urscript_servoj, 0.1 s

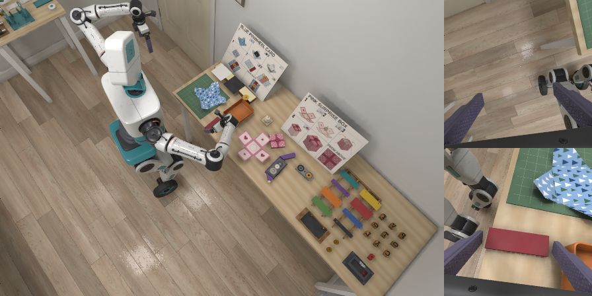R joints 98 56 -118 101 -56 56 -77, 419 -179 15, -13 51 -85, 97 24 0, 128. L joints 33 116 -12 124 121 -96 26, 271 408 234, 0 0 -100, 0 -100 0, 128. Torso joints 309. Base. Camera -11 -877 1634, 22 30 -93, 86 -50 4
servoj([1.7130, 0.9809, -2.0674, 1.7645, -0.9756, 0.9725, -1.3370]) # right
rq_move(0) # right
servoj([0.5679, 2.0204, -0.2058, 2.1674, 2.1102, -1.6724, 0.4496]) # left
rq_move(0) # left
set_torso([0.309])
set_base([0.000, 0.000, 0.0000])

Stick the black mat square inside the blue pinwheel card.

servoj([1.7577, 0.9978, -2.0480, 1.7868, -0.9682, 1.0184, -1.3055]) # right
servoj([0.5722, 2.0210, -0.2098, 2.1683, 2.1103, -1.6722, 0.4485]) # left
set_base([0.000, 0.000, 0.0001])
